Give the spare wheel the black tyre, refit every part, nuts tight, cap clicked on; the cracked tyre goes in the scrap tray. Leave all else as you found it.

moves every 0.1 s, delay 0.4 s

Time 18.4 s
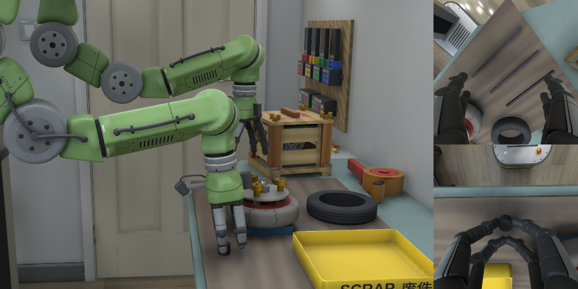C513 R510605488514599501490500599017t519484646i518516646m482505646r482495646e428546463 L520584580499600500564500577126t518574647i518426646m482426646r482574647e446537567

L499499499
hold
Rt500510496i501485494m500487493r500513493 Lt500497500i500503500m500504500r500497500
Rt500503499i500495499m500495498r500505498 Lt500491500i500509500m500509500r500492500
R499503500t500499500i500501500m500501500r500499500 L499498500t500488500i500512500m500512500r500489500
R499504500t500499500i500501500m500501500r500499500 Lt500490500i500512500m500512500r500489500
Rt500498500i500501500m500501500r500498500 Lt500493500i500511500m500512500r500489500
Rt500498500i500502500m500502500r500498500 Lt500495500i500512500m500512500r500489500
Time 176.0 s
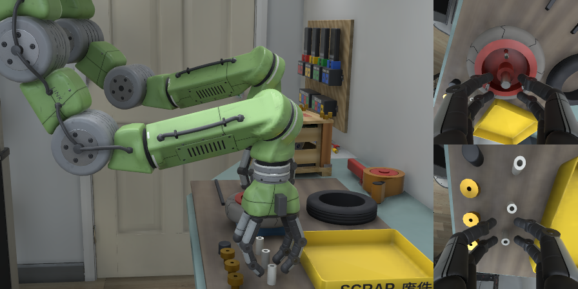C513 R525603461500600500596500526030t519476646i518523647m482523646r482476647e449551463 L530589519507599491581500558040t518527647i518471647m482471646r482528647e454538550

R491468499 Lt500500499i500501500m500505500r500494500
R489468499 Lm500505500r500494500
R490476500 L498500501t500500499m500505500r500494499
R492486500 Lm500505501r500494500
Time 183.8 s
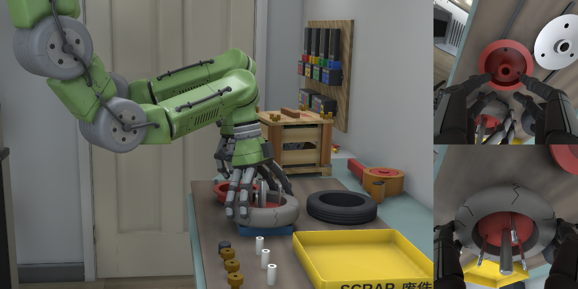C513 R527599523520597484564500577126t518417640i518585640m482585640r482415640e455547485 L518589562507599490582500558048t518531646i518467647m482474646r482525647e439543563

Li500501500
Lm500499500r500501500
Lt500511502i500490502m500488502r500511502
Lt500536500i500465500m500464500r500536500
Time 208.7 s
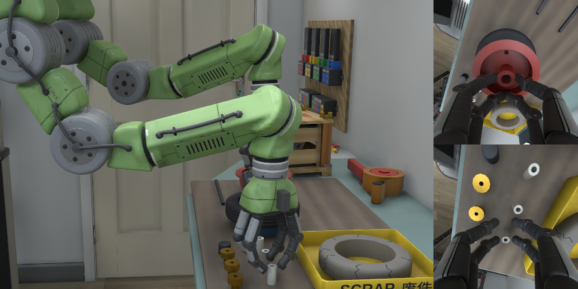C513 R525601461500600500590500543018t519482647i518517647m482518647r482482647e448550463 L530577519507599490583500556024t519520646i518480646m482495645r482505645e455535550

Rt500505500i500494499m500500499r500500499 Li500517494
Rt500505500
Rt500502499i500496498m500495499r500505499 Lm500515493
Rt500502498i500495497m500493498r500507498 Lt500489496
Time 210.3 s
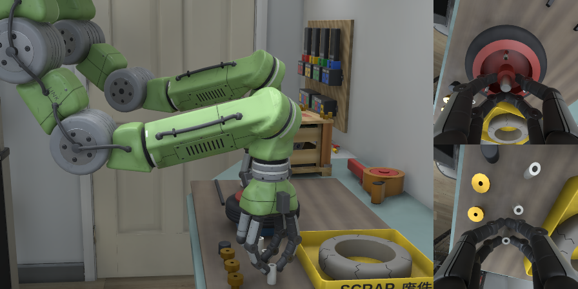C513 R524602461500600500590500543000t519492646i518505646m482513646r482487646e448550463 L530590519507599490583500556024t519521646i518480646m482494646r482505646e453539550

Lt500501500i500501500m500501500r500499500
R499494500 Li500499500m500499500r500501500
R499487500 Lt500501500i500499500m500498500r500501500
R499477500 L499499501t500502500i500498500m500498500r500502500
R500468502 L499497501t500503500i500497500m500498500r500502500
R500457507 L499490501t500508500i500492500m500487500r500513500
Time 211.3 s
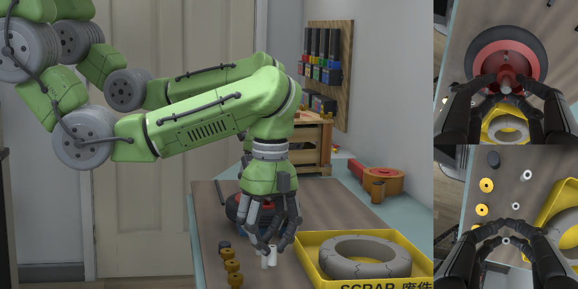C513 R524591461500600500590500543000t519492646i518505646m482513646r482487646e449548463 L530590519507599490583500556033t519525646i518477647m482491646r482509646e453539550

R496492555501496500500 L494484529501496501500t500497500
R495498556501496500500 L492492545502494502500
R495499556500496500500 L490500555503493502500
R495499556500496500500t500502499 L488505559503492503500
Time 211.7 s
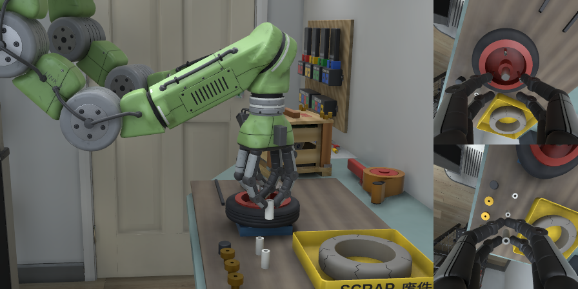C513 R524576474500600500589500545000t519492646i518505646m482513646r482487646e451541466 L530581520507599490583500556047t519532647i518469647m482471646r482529646e454537550

R495499556501496500500 L488505560503492503500
R495498556501496500500 L489505559503492502500
R495498555501496500500 L489505559503492502500
R495499553501497500500t500502499 L489506558503492503500
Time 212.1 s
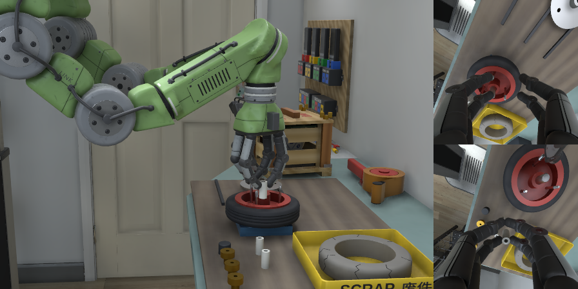C513 R522575497500600499586500550000t519492646i518505646m482513646r482487646e454540472 L527579539506600493578500563044t519530647i518469647m482470646r482530646e451537556

R496500549501497500500 L489506555503493503500
R497504537501497500500 L491507543503494502500
R497508522i500497499 L494507528502496501500
R498507508 L497504512
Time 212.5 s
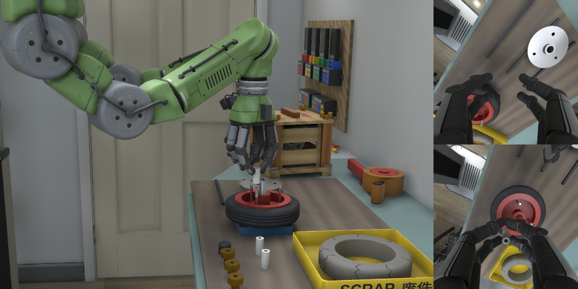C513 R521575520500600499583500555000t519492646i518505646m482513646r482487646e459540481 L522581564503600497570500572044t519530647i518469647m482470646r482530646e446538562

R499502500
L499499498
hold
Ri500496498
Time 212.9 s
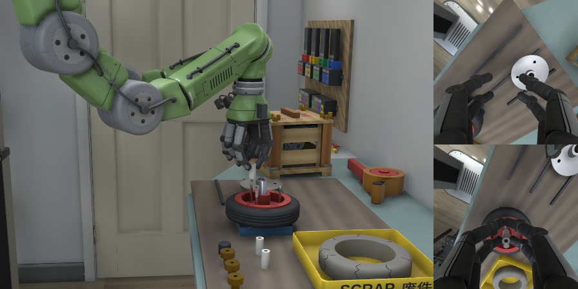C513 R520577534500600499582501558000t519492646i518505646m482513646r482487646e462540489 L520584581500600499564501577044t519530647i518469647m482470646r482530646e445539567

hold
L500499499
L500499498
R499499498
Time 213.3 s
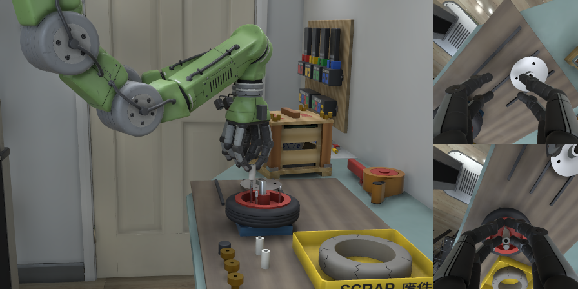C513 R520578534500600500582500558000t519492646i518505646m482513646r482487646e462540489 L519584581500600500564500577044t519530647i518469647m482470646r482530646e445539567

hold
hold
hold
hold
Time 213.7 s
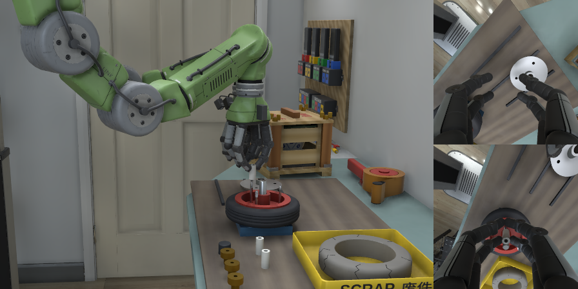C513 R520578534500600500582500558000t519492646i518505646m482513646r482487646e462540489 L520584581500600500564500577044t519530647i518469647m482470646r482530646e446539567

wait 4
R499500499
R498502499
R498504499
R499505499
R499505499
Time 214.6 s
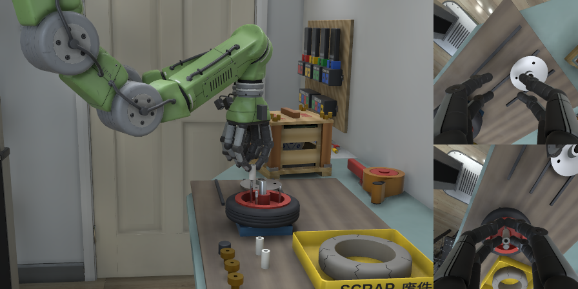C513 R520578534500600500582500558000t519492646i518505646m482513646r482487646e462540489 L520584580500600500564500577044t519530647i518469647m482470646r482530646e446539567

R499505499
hold
hold
hold
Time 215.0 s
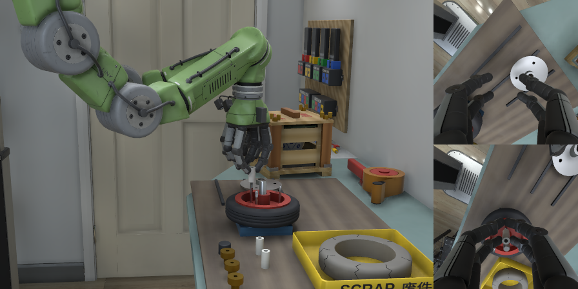C513 R520579534500600500582500558000t519492646i518505646m482513646r482487646e462541489 L520584580500600500564500577044t519530647i518469647m482470646r482530646e446539567

hold
hold
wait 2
R498509498
R498518499i500497499
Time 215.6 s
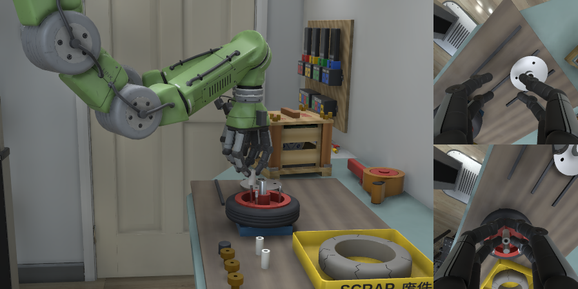C513 R520581534500600500582500558000t519492646i518505646m482513646r482487646e462542489 L520584580500600500564500577044t519530647i518469647m482470646r482530646e446539567

R499520499
R500516499
R499513499
R499511499
R499506499i500496498
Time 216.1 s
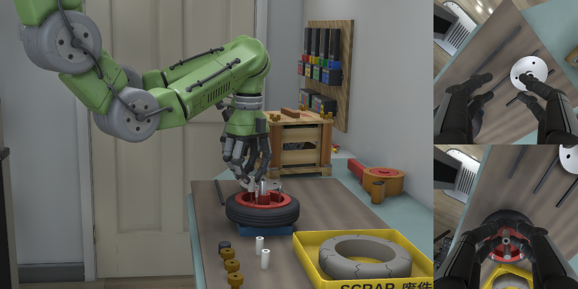C513 R520586534500600500582500558000t519492646i518505646m482513646r482487646e461543488 L520584580500600500564500577044t519530647i518469647m482470646r482530646e446539567

hold
hold
hold
hold
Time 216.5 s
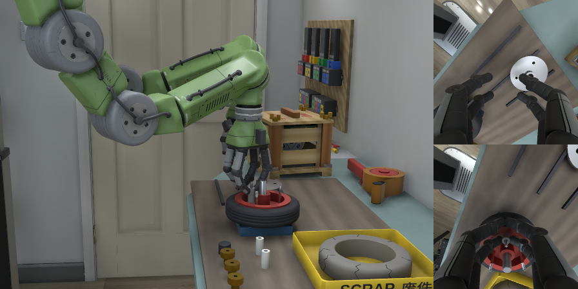C513 R520591534500600500582500558000t519492646i518505646m482513646r482487646e460544488 L520584580500600500564500577044t519530647i518469647m482470646r482530646e446539567

R499500499
Rt500500499i500499500m500497499r500503499
Rt500492501i500509501m500504500r500496500
R499499499t500486501i500517501m500510500r500490500
Rt500486500i500518500m500511500r500489500
R499496499t500491500i500512500r500492500
R499486499m500504500
R499475497500498500500m500501500
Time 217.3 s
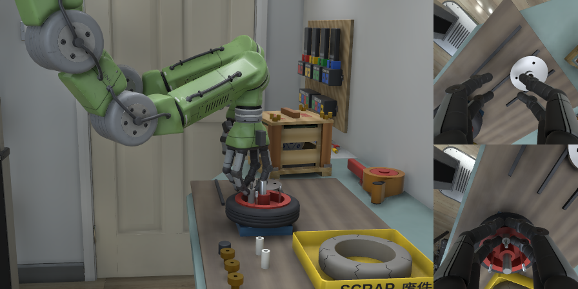C513 R520591534500600500582500558006t519487646i518509646m482515646r482485646e460544487 L520584580500600500564500577044t519530647i518469647m482470646r482530646e446539567

R498470487500488500500
R498471474500476500500
R498482456500460500500
R498492442500448500500
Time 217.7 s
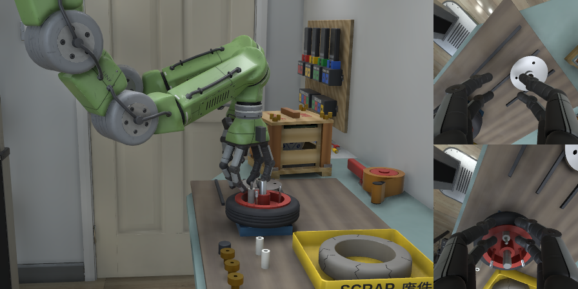C513 R520588534500600500582500558032t519476647i518524646m482525646r482476646e460544487 L520584580500600500564500577044t519530647i518469647m482470646r482530646e446539567

R498499434499442500500
R501500433499441500500
R503501433499441500500
R505502434499441500500
